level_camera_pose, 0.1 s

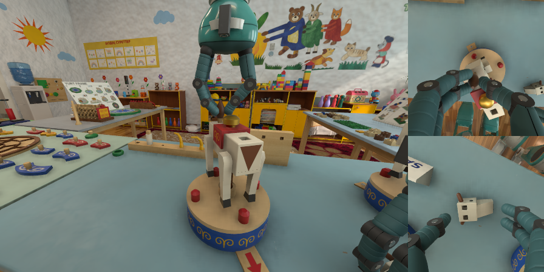R 228 181 101, 0 100 0, -98 0 -20, 74, tips 0 -46 146, 12 45 147, -12 45 147. L 34 36 267, -2 100 2, 97 2 -24, 7, tips 0 12 145, 12 -13 146, -12 -12 146. Base. Head 25 19. Camera 237, 0 33 94, 100 0 0
R557545275500600500402500480074t500500500i500500500m500500500 L508509317498600502597502476007t500500500i500500500m500500500 B500500500 E500500

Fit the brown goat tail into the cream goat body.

Rt500499500i500501500m500501500 L508511317498600502597502476000t500498499i500503499m500502499
